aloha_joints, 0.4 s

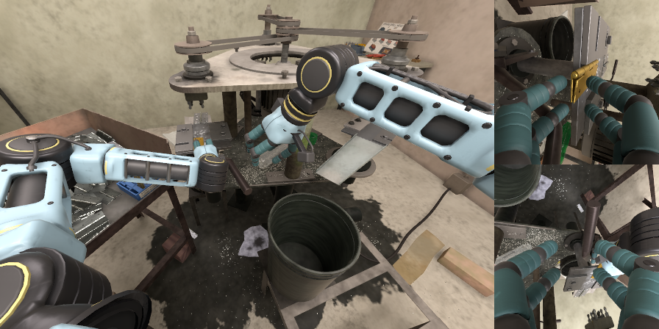R joints 108 -3 -85 68 108 -73 -68, 464 181 299, 9 44 -89, -79 58 21, 39, tips 19 -28 131, 19 28 131, -19 28 131, -19 -28 131. L joints 96 72 -112 127 -164 96 108, 510 415 190, 63 68 -37, 26 27 93, 20, tips 18 18 131, 19 -18 131, -19 -17 131, -19 17 131. Torso joints 518. Base. Head 29 40. Camera 128 43 573, 67 36 -65, 48 -88 0
[1.669, 1.265, -1.949, 2.219, -2.870, 1.676, 1.877, 0.18, 0.018, 0.018, 0.131, 0.019, -0.018, 0.131, -0.019, -0.017, 0.131, -0.019, 0.017, 0.131, 1.883, -0.047, -1.490, 1.189, 1.887, -1.279, -1.193, 0.35, 0.019, -0.028, 0.131, 0.019, 0.028, 0.131, -0.019, 0.028, 0.131, -0.019, -0.028, 0.131, 0.518, 0.000, 0.000, 0.000, 0.499, 0.701]

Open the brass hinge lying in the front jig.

[1.669, 1.282, -1.946, 2.291, -2.872, 1.730, 1.880, 0.18, 0.018, 0.018, 0.131, 0.019, -0.018, 0.131, -0.019, -0.018, 0.131, -0.019, 0.018, 0.131, 1.883, -0.047, -1.490, 1.190, 1.887, -1.279, -1.192, 0.36, 0.019, -0.028, 0.131, 0.019, 0.028, 0.131, -0.019, 0.028, 0.131, -0.019, -0.028, 0.131, 0.518, 0.000, 0.000, 0.000, 0.500, 0.702]
